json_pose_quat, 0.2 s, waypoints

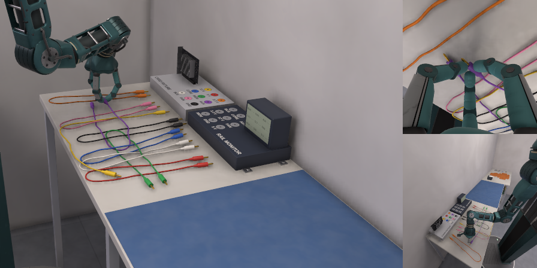R 395 81 31, 0 0 -100, -5 -100 0, 8, tips 0 -13 149, 13 8 150, -8 5 148. Base. Camera -589 -1072 677, 71 54 -45, 63 -77 6
{"arm": {"position": [0.395, 0.081, 0.031], "rotation": [0.001, 1.000, -0.023, 0.002], "gripper": 0.008, "thumb": [0.000, -0.013, 0.149], "index": [0.013, 0.008, 0.150], "middle": [-0.008, 0.005, 0.148]}, "base": [0.000, 0.000, 0.000]}

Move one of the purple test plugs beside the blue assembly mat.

{"arm": {"position": [0.383, 0.058, 0.048], "rotation": [0.000, 0.995, -0.105, 0.002], "gripper": 0.000, "thumb": [0.001, -0.004, 0.144], "index": [-0.005, -0.004, 0.138], "middle": [0.002, 0.002, 0.142]}}
